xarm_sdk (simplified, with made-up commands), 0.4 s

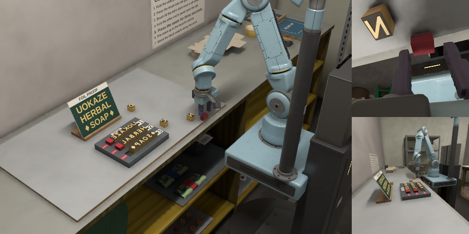R 340 148 53, 0 0 -100, -10 -100 0, 37. Camera -496 1366 1064, 51 -64 -57, -78 -62 0
arm.set_servo_cartesian([339.6, 147.9, 52.8, -179.8, 0.1, -5.6])
arm.set_gripper_position(441)

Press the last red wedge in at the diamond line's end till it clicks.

arm.set_servo_cartesian([339.3, 147.9, 35.5, -180.1, 0.4, -5.4])
